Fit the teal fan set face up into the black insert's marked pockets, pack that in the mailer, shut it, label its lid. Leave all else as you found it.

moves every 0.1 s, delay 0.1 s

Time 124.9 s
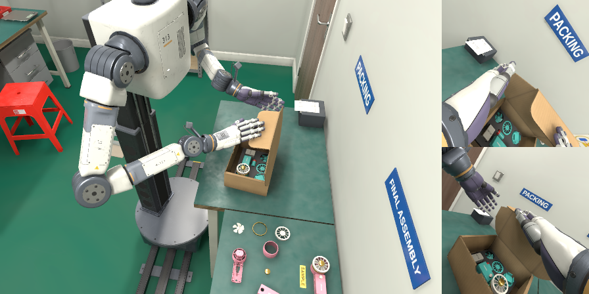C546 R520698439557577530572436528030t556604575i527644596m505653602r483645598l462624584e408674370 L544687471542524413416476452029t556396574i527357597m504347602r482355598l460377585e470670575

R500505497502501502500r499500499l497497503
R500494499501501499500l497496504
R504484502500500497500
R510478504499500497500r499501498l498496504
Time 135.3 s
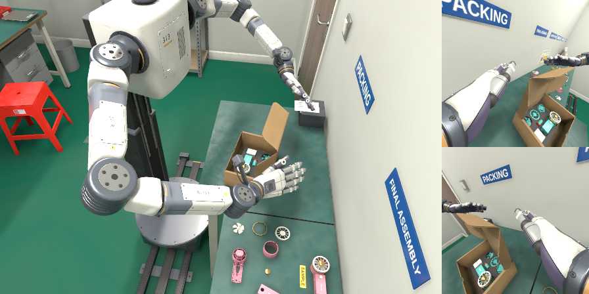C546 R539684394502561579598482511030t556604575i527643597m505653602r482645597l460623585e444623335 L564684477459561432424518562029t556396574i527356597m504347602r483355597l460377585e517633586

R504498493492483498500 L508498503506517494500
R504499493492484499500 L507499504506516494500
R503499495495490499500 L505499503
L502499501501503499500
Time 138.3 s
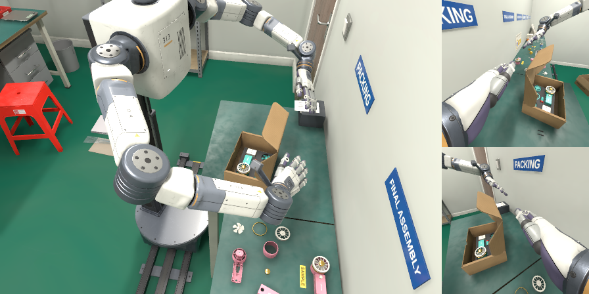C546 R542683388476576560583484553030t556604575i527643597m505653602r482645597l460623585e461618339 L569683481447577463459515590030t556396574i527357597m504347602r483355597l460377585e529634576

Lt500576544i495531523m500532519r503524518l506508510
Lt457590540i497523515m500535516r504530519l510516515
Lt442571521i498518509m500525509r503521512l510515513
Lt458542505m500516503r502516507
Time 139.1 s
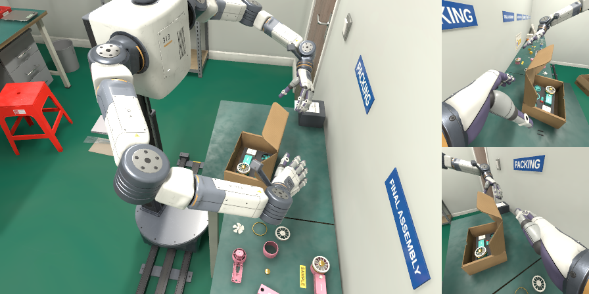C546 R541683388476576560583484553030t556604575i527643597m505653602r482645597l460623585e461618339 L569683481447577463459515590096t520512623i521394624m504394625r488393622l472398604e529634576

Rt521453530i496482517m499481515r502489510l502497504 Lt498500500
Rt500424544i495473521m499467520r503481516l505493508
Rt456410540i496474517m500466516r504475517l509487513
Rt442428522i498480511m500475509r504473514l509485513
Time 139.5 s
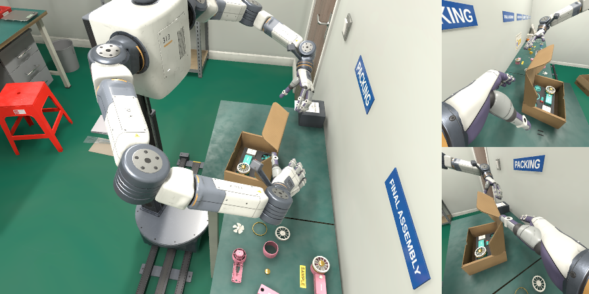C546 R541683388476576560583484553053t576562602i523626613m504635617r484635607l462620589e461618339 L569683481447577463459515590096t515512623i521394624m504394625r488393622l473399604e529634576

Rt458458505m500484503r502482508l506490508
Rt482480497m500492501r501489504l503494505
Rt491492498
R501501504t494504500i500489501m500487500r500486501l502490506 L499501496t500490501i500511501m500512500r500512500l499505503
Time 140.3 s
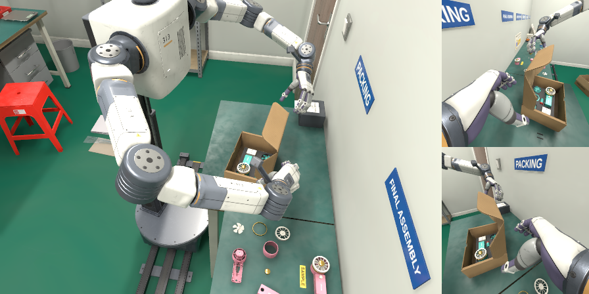C546 R542684393477576560584484553088t515496625i521596626m504602626r487599622l472598606e462618339 L568684477447577464460515590083t515503624i521405625m504404625r488405622l472404607e530635574

R505505529499502500500m500495500 L490506471
R503503527t500510501i500494501m500496501 L489504476
R501502523t501525500i500486501m500492500 L488503481
R500502520t500504500i500498500m500499500 L487502483
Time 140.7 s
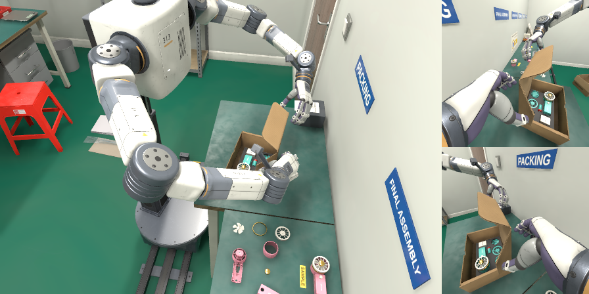C546 R544686405478577560585485551078t515501625i521593626m504595626r487595622l473592608e465619341 L564686465446577465462515591080t515501624i521405625m505405625r488405622l472405607e533639568

R500502519t500490499i500506499 L488501485
R500502519t500481498 L489501485
R500502519t501486498 L489502485
R500502517 L489502486t501498501
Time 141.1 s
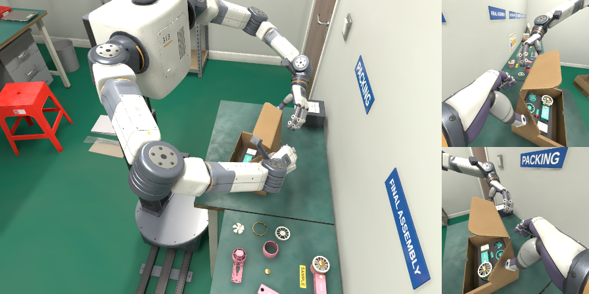C546 R544687413478577560585485551078t514500625i521593626m504594626r487595622l473592608e468619342 L559687458446577465462515591082t514502624i521406625m505405625r488405622l472405607e535640565

R500501514t502497499 L491501489
R500501509501501500500t503500500 L494500493
Rt503503501 Lt502494501
Rt504504501 Lt502494501
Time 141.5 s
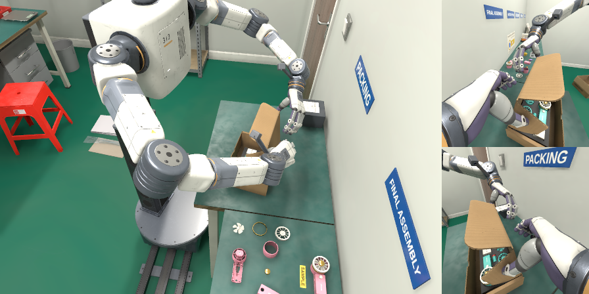C546 R544688418478577560585485551087t513492623i521594625m504594626r487595622l473592608e470619343 L556687454446577465462515591084t514504624i521406625m505405625r488405622l472405607e535641563

Rt504506501 Lt502493501
Rt504507501
Rt504507501 Lt503493501
Lt503493501
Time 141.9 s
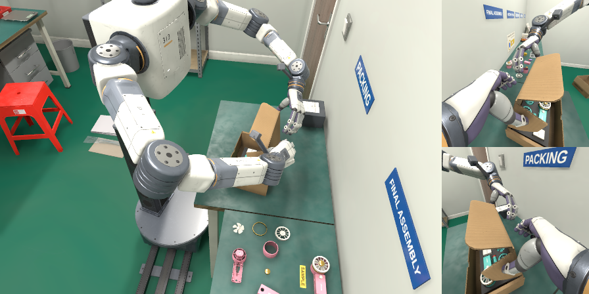C546 R544688419478577560585485550084t514495624i521594625m504594626r487595622l473593608e470620343 L556687454446577465462515591082t514503624i521406625m505405625r488405622l472405607e535641563

R498500501500500499500t504506501 L498501500499500499500
R495501503499500498500t504506501 L494502501499500498500t503494501
R490502505499501496500t504506501 L489503503498500496500
R484504506498501493500t504507501 L484505505497500493500
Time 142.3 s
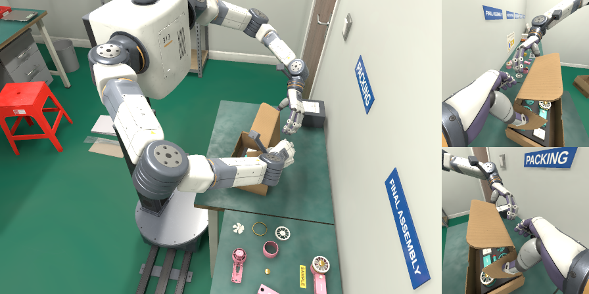C546 R543688419479577560585484551082t515497624i521594625m504594626r487595622l473593608e469620343 L555688454447577465463516591080t515501624i521406625m505405625r488405622l472405607e535641564

R481506507497500491500 L481506506497500491500t503495501
R480509507497500491500 L480509506497500491500
R481511507497500490500 L481511506496500490500
R483513507496501490500 L482514506496500490500t503497500
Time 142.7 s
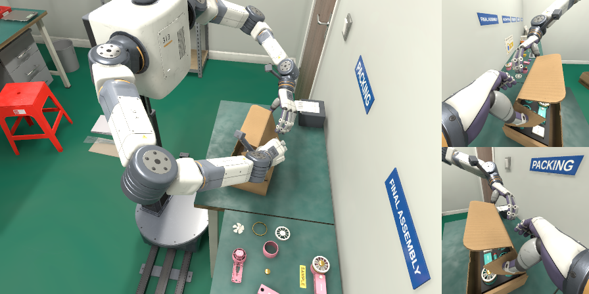C546 R537690421488581557582476551079t515500624i521594625m504594626r487595622l473593608e463621340 L548690456456582462465523591078t515499625i521406625m505405625r488405622l472405607e531641569

R485514506496501489500 L484514506496499490500
R485515506497500489500t501502501 L485515506496499490500t501500500
R485516505497500489500t500502501 L485516505496500489500
R486517505496500489500t499501501 L486517504496500489500t500501500
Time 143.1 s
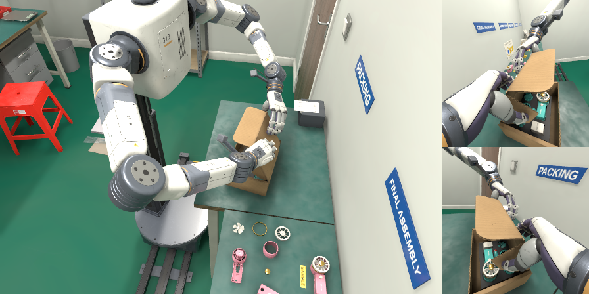C546 R530696423501585553578467553078t518502625i521595625m504594626r487595622l473593608e456627339 L542696458469585457469533589077t517498625i521405625m505405625r488405622l472405607e526642575

R487518504496500489500t499501500 L487518504496500489500
R489518504496500489500t498501500i500499500 L489518504496500488500t499500500
R491518503496501489500 L491517504497500489500i500502501
R493515503497500491500 L493515503497500492500t499500500
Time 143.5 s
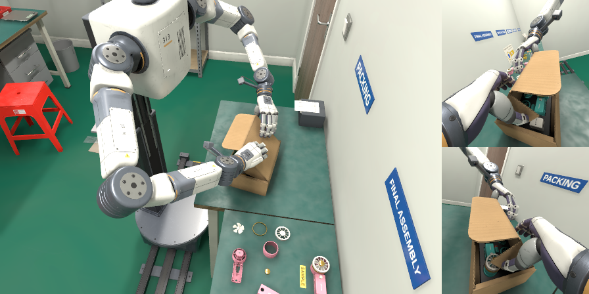C546 R525703425515587548572457555079t516500625i521595625m504594626r487595622l473593608e447636339 L537703460483586453476543587080t516500625i521405625m505405625r488405622l472405607e520645578

R495510502498500494500t499501500 L495510501498500495500
L498506500499500497500i500502500
Ri500498500
Lt501498500
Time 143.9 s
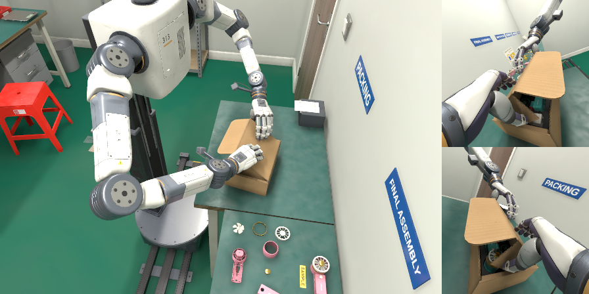C546 R523707426523586545568452556080t515499625i521595625m504594626r487595622l473593608e441643341 L535707461491586450480548586081t514502624i521405626m505405625r488405622l472405607e515649579

Rt500502500 Li500502500
R500498499 L501501500
R499492497 L502502500
R497485495500502501500i500498501 L504503501t501497500i500503500
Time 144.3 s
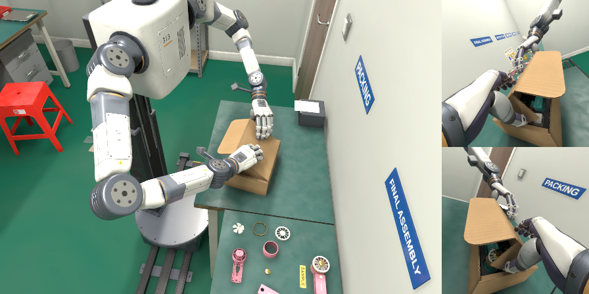C546 R523707425523586545568453556080t514499624i521594625m504594626r487595622l473593608e441643341 L535707461491586450480548586081t515501624i521405625m505405625r488405622l472405607e515649579

R495478494499505504500i500500501 L505504501
R494474495498508506500t502503500i500501500 L506504502
R494475497496511508500t501501500 L507504503t500498501
R493479499495513510500t501499500 L508505503
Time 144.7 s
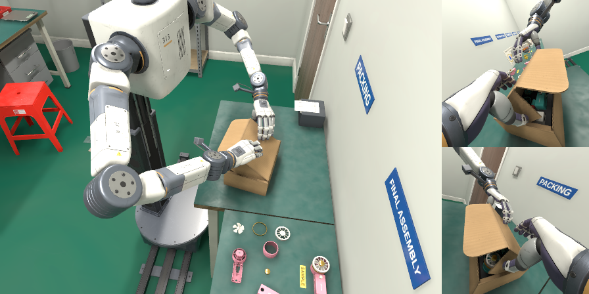C546 R521698423522588541575458551078t515501624i521594626m504594626r487595622l473593608e444630336 L537708461491586450480548586080t516500624i521405625m505405625r488405622l472405607e514650578

R494483501495514511500t500498500e531450500 L508505502t499498501i500504501
R495488503494515512500e530464506 L508505502t499500500
R497492507494515512500e531475509 L506504502t499501500
R499494509494514512500e528488511 L505504501
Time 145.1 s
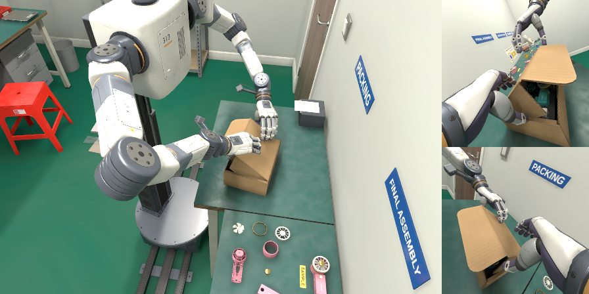C546 R518691423515594530590474536079t515500624i521594625m504594626r487595622l473593608e456610336 L541710462491586450480548586079t515499625i521406625m505405625r488405622l472405607e513652578

R500496511495514512500e524498510 L504503501t500502500
R501498512495514512500e528501514 Lt498502499
R501500513495515511500
R502501514494515511500
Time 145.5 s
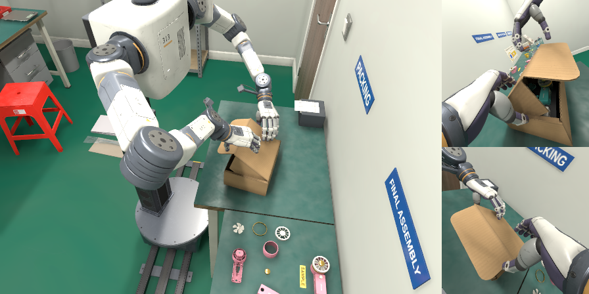C546 R518690427504598521598492517080t515500624i521594625m504594626r487595622l473593608e468608341 L542711462491586450480548586080t515501624i521406625m505405625r488405622l472405607e513653577

R502501515494515512500
R503502515495515512500
R503502514495515511500
R503503514495514511500e532496529
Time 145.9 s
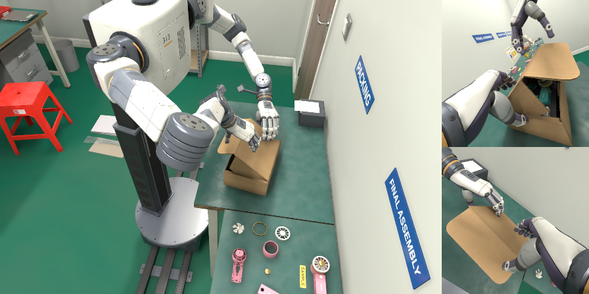C546 R518691433491599514599509495080t515500624i521594625m504594626r487595622l473593608e483607351 L542711462491586450480548586080t515501624i521406625m505405625r488405622l472405607e513653577

R503503514494515511500
R503505515494515510500 Li499503500
R503510512494512503500
R502515506494507494500
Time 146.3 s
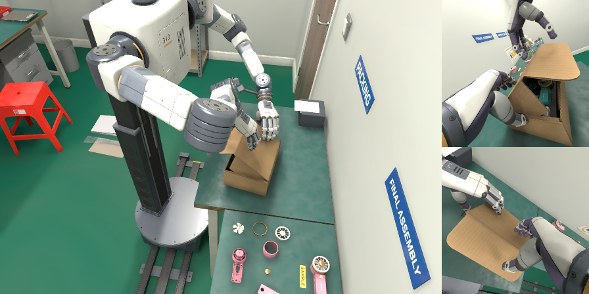C546 R519693439480598509594522473080t515500624i521594625m504594626r487595622l473593608e495607364 L542711462491586450480548586080t515501624i521406625m505405625r488405622l472405607e513653577

R501518501493503487500
R502517499493501483500e504531511 Li500503501
R504515499495500485500e497536504
R507515498497500490500e493532499 Li500502501
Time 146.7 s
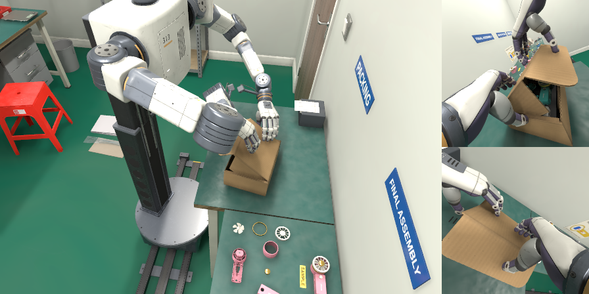C546 R520699439498600500594502467081t515499624i521594625m504594626r487595622l473593608e499616371 L542711462491586450480548586080t515501624i521407625m505405625r488405622l472405607e513653577

R512515496499500496500e493520496
R514514494501500501500
R513512495501500502500t501504501 Li500499499
R510509496500500502500 Li500498499
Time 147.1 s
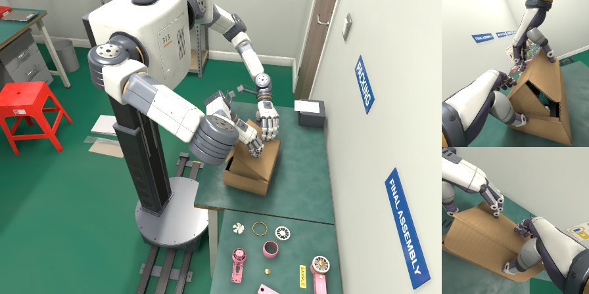C546 R525705438502600499594498467084t515495624i521594625m504594626r487595622l473593608e497625370 L542711462491586450480548586079t515501624i521408626m505405625r488405622l472405607e513653577

R506506498t501507501
Rt501509501
R502501499500500499500t501510501
Rt501510502
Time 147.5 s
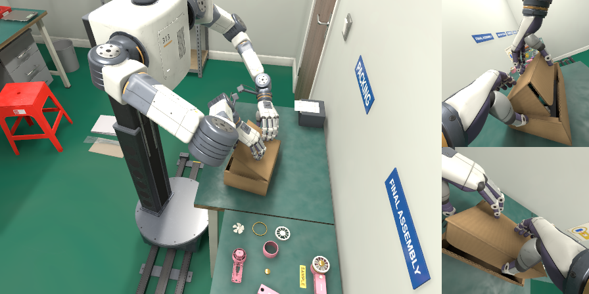C546 R526707437501600499595499467083t515496624i521594625m504594626r487595622l472594608e497625370 L542711462491586450480548586080t515501624i521406625m505405625r488405622l472405607e513653577

Rt501509501l500502499
Rt501507502i500502500m500502500r500502500l500504498
R501503498500500499500
R500504496499500497500
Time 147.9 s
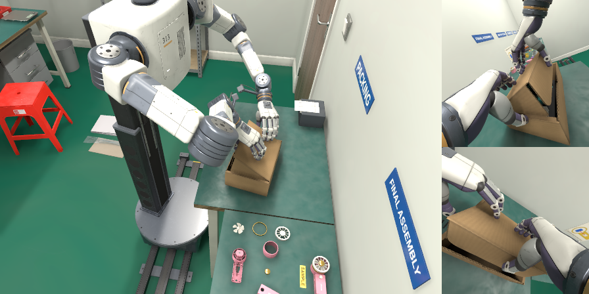C546 R527707437501600500595499467083t515498624i521595625m504595626r487596622l473594607e496625369 L542711462491586450480548586080t515501624i521406625m505405625r488405622l472405607e513653577

R498507495497500494500t501506501
R496510495496500491500
R493512497496500488500t499506501l499503499
R491512500496500487500t498506500
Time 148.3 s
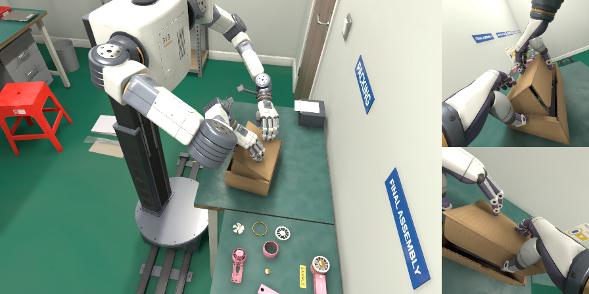C546 R526709436511599496594488468084t517498625i521597625m504597625r487597622l473594607e496628370 L542711462491586450480548586080t515501624i521406625m505405625r488405622l472405607e513653577

R488510503497500490500e493527506
R486507504t498502500i500497501r500495500l500497501e491523502
R488504503501500504500t499504501i500493501m500497500
R492502501504499512500m500494500r500499500
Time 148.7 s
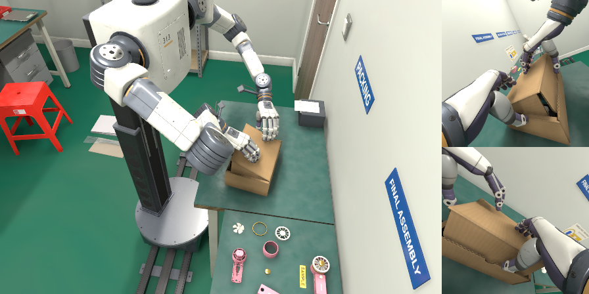C546 R522712437522597493592477468085t516500625i521599625m504600625r487596622l472595607e494637372 L542711462491586450480548586080t515501624i521406625m505405625r488405622l472405607e513653577

R496502501506499517500t499497499i500498500m500496500r500503500l500504499
R498502501506500519500i500499500l500503499
R499504500506500518500m500496500r500502500l500503499e499487491
R500505500506500517500t500498500m500495501
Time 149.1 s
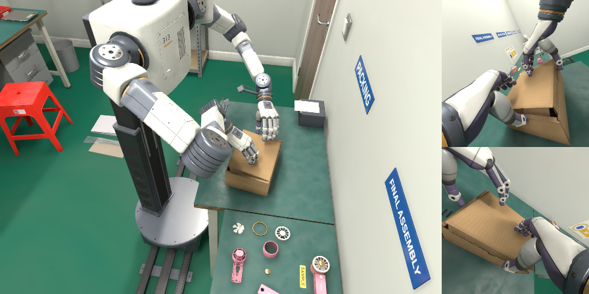C546 R520713437499600500595501468084t515499624i521596625m504600625r487597622l472596607e492635368 L542711462491586450480548586080t515501624i521406625m505405625r488405622l472405607e513653577

R500506500505500513500m500494501
R500505500503500508500
R499504500m500496501
hold
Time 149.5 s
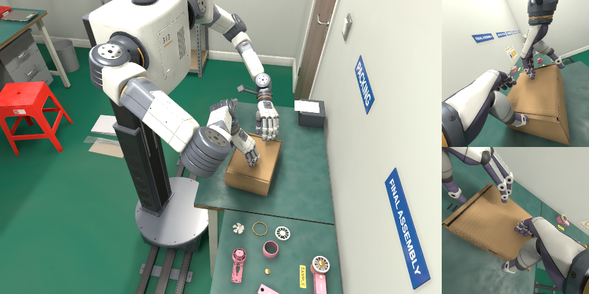C546 R520714437485599505593516468084t515497625i521596625m504597625r487597622l472597606e492631366 L542711462491586450480548586080t515501624i521406625m505405625r488405622l472405607e513653577

hold
R498500500t500509500i500490500m500488501r500491500l500492503 L502494504t500489500i500510500m499510500r500509500l500508502
R498495500t500511500i500487500m500487501r500489500l500489503 L504487509t500486500i500513500m499512500r500511500l500511502
R500488498t500511500i500488500m500488500r500489500 L509482521499497499500t500487500i500512500m500512500r500511500l500513501
R502482495500500499500t500510500i500488500m500488500r500488500l500486500 L513483531498493498500t500488500i500512500m500512500r500512500l500509500
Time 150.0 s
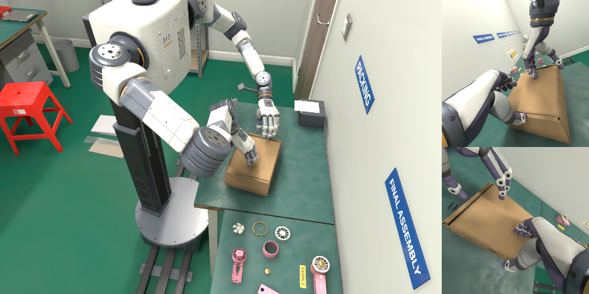C546 R519713437484599505593517468068t515504625i521587625m504587626r487590622l472590609e492631366 L543708464491586450480548586064t515493624i521415625m504413625r488412622l472412610e513651579

R503483487499500497500t500510500i500488500m500488500r500488500l500488500e495486488 L514492534497488497500t500490500i500512500m500512500r500512500l500510500
R505487478498500494500t500509500i500495500m500495500r500489500l500495500e491485484 L514501531495484496500t500491500i500512500m500512500r500512500l500511500
R506492472498500493500t500504500i500499500m500499500l500497500e486488481 L514507527495482495500t500491500i500505500m500505500r500505500l500505500
R507495469498500493500t500502499i500497499m500498499e483490480 L515508526496481495500t500498500i500504500m500504500r500506500l500504500
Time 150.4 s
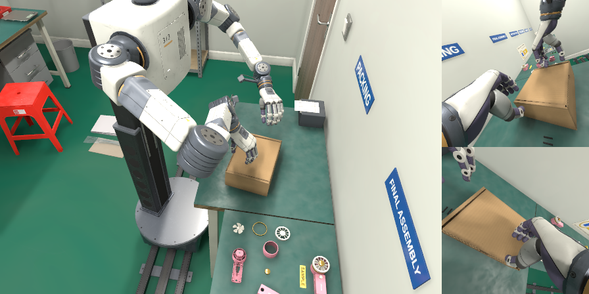C546 R521707432488599504594512468043t515516625i521574625m504575626r487576622l472576609e490626361 L549704477503584446469552579036t515480624i521429625m504428625r488426622l472426610e503647587

R507497468497500493500t500503500i500497500m500497500e482493481 L515508526496482495500t500498500m500503500l500502500
R507497469497500492500t500504500i500498500m500498500e482493482 L515509527496482494500t501500500i500501500m500500501
R505497475498500493500t500509499i500497500m500498500e484494485 L515509527496481494500t501494499i500503499m500501500
R504498482498500495500t500502500i500499500 L515508527496481494500t500499500i500501500
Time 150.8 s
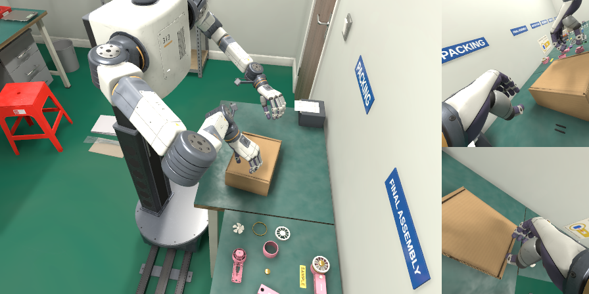C546 R524705419499600500595501468038t515520624i521572625m504573625r487573622l472575609e482622353 L555707488524579444454560566029t515476624i520433625m504432625r488432622l472430609e482656587

R502500490i500500501m500499500 L515508526497482494500t500494499i500503499m500503499
Ri500501500 L515508526498482494500t500500501i500499500m500501500
R501500500i500501500 L515508525498482494500t500494499i500502500m500502500
Rt500499500 L515508525498481494500t500502501i501498501m500500501
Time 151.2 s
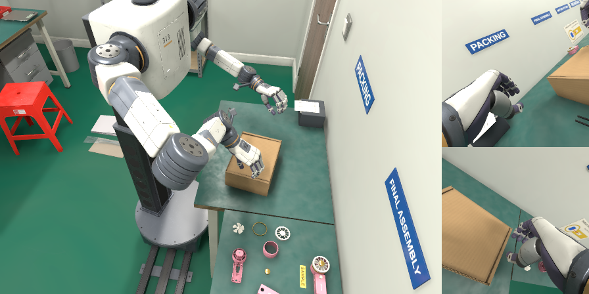C546 R525705414503600499595496468035t515522624i521572626m504572625r487573622l472575609e479621350 L562710500545574450444567549023t515472624i520435625m504433625r488432622l472430609e463668578

L514507525498481493500
L514507524499482493500m500499500
L515508524499482493500i500499500
L516508525499482493500e487522440
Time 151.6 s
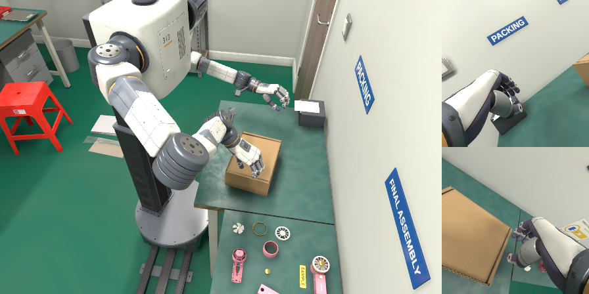C546 R526705414503600499595496468036t515521624i521572625m504572625r487573622l472575609e479621350 L569713511563568462440574532025t515473625i521433625m504433626r488432622l472430609e450678559

L516508524499482493500
L515507523499482494500
L512506518499485495500
L509505514500489496500e506505473
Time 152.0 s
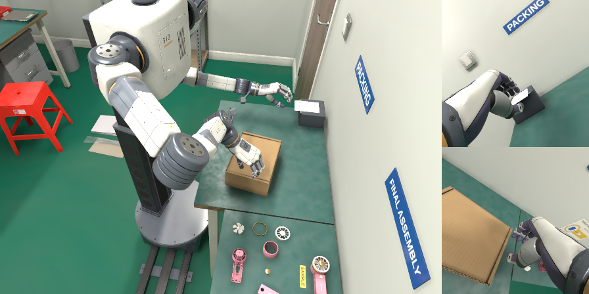C546 R526705414503600499595496468036t515521624i521572625m504572625r487573622l472575609e479621350 L576716522577560480441580515026t515473625i521433625m504433625r488432622l472430609e447686535

hold
L502501503500498499500
hold
hold
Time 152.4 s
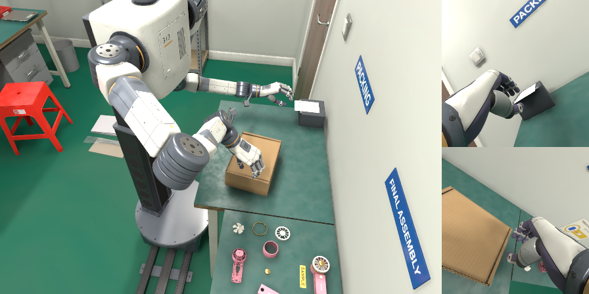C546 R526705414503600499595496468036t515521624i521572625m504572625r487573622l472575609e479621350 L578717526581557487443582509026t515473625i521433625m504433625r488432622l472430609e449687528

hold
hold
L504502499
L508504497
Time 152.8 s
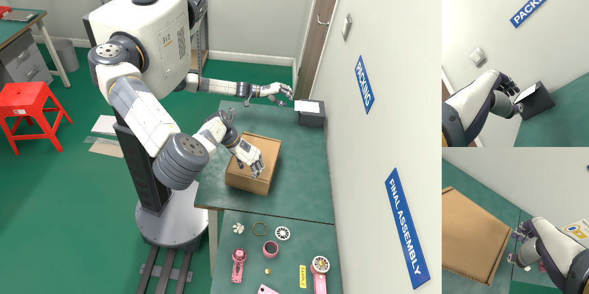C546 R526705414503600499595496468036t515521624i521572625m504572625r487573622l472575609e479621350 L579717526581557488443582509026t515473625i521433625m504433625r488432622l472430609e449687528

L514506495e514503503
L517508495
L517506496
L515502497
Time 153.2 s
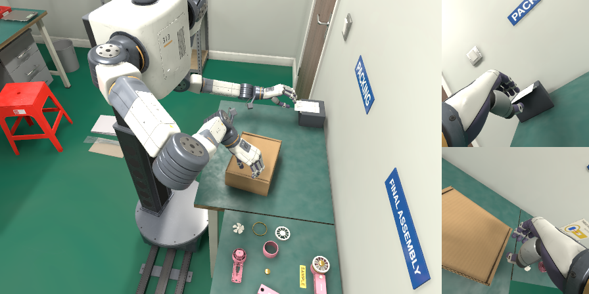C546 R526705414503600499595496468036t515521624i521572625m504572625r487573622l472575609e479621350 L584720524581557487444582509026t515473625i521433625m504433625r488432622l472430609e454688528

L511500498
L507500499
L504500499
hold
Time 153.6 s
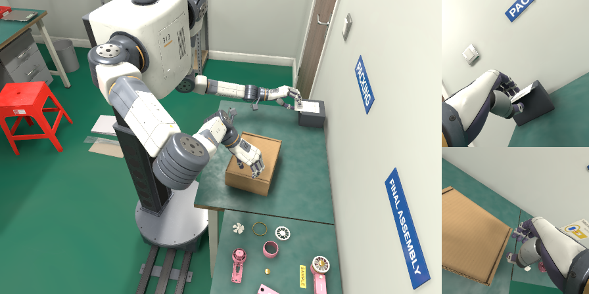C546 R526705414503600499595496468036t515521624i521572625m504572625r487573622l472575609e479621350 L589720524581557488443582509026t515473625i521433625m504433625r488432622l472430609e459689528

hold
hold
Lt500494500i500505500m500505500r500506500l500505500
hold
Lt500494500i500505500m500505500r500506500l500506500
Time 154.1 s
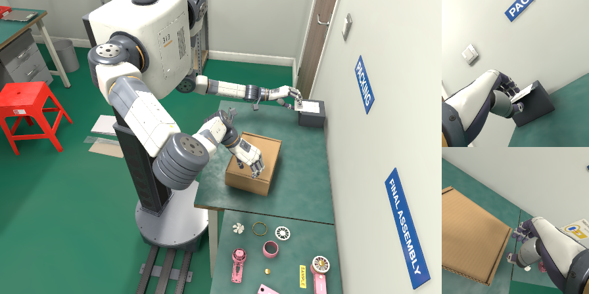C546 R526705414503600499595496468036t515521624i521572625m504572625r487573622l472575609e479621350 L589720523581557488444582509021t515471625i521435625m504435625r488435622l472433609e459689528

Lt500495500i500505500m500505500r500506500l500506500
Lt500495500i500505500m500505500r500506500l500506500
Lt500495500i500505500m500505500r500506500l500506500
Lt500495500i500506500m500505500r500506500l501506500
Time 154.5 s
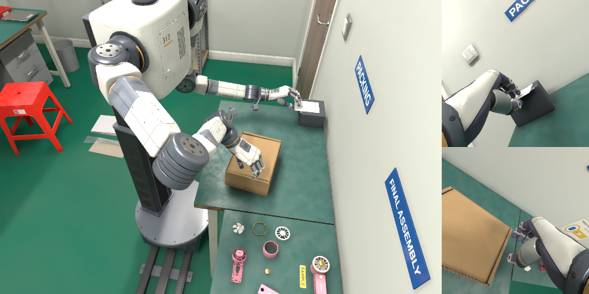C546 R526705414503600499595496468036t515521624i521572625m504572625r487573622l472575609e479621350 L589720523581557488443582509008t515464625i521441626m504441625r488443622l472440609e459689528

Lt500495500i500506500m500505500r500505500l501506500
Lt500494500i500506500m500505500
Lt500495498i499503499m500501499r500502499l500504500
Lt501489496i499505497m500502498r500503499
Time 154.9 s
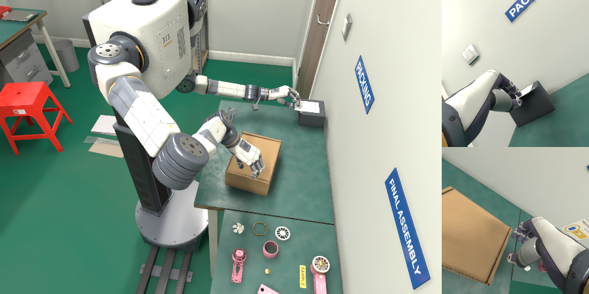C546 R525705414503600499595496468036t515521624i521572625m504572625r487573622l472575609e479621350 L589720523581557487444582509003t515463626i522445627m504445626r487447622l473447610e459689528

Lt501484493i499507496m501503497
Li500508496m501504498
Li500509497m500505498r501504498
Lt501488496m500505498r501505498
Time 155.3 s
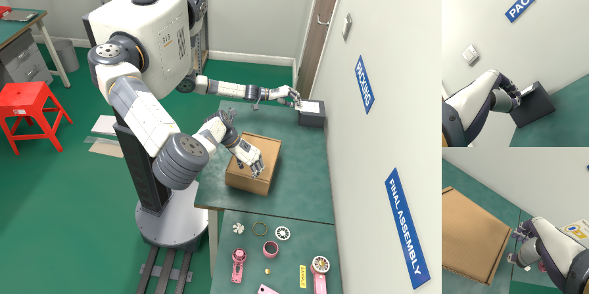C546 R525705414503600499595496468036t515521624i521572625m504572625r487573622l472575609e479621350 L589720523581557488444582509000t515458624i521445625m504445625r487447622l472449610e459689528

hold
Lr501504498
L499500500
L499497500
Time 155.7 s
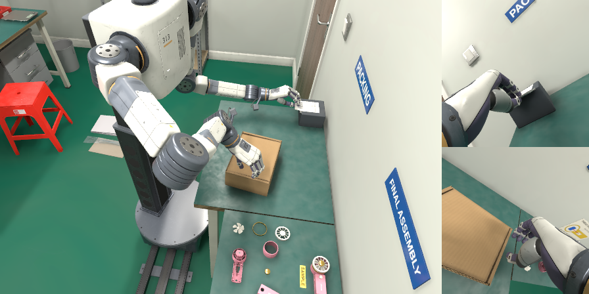C546 R525705414503600499595496468036t515521624i521572625m504572625r487573622l472575609e479621350 L589720523582557488444582509000t515459624i522446626m504445625r487448622l472449610e459689528

L498491500
L495483501
L490475502
L486470503t502489496i498509497r500501500l500501500
